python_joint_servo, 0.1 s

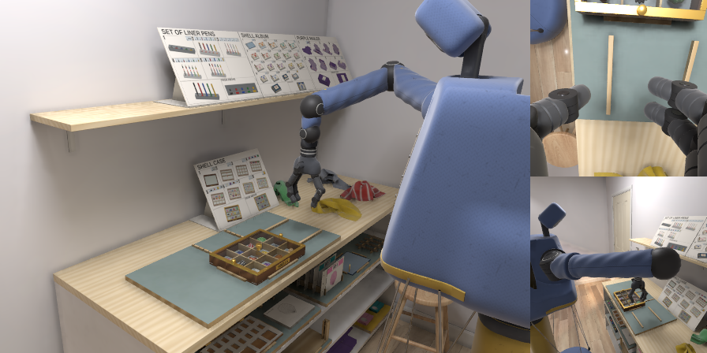R joints 108 54 -115 128 -75 1 168, 595 -298 192, 1 0 -100, 99 -11 1, 59, tips 0 -42 177, 15 40 178, -15 40 178. Torso joints 779. Base. Camera -80 1105 772, 50 -81 -30, -85 -53 3
arm.servo_j([1.880, 0.945, -2.003, 2.226, -1.316, 0.019, 2.929])
arm.gripper.move(0.059)
arm.move_thumb(0.000, -0.042, 0.177)
arm.move_index(0.015, 0.040, 0.178)
arm.move_middle(-0.015, 0.040, 0.178)
torso.move(0.779)
base.move(0.000, 0.000, 0.000)

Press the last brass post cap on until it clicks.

arm.servo_j([1.880, 0.944, -2.004, 2.223, -1.319, 0.022, 2.927])
base.move(0.000, 0.000, -0.001)
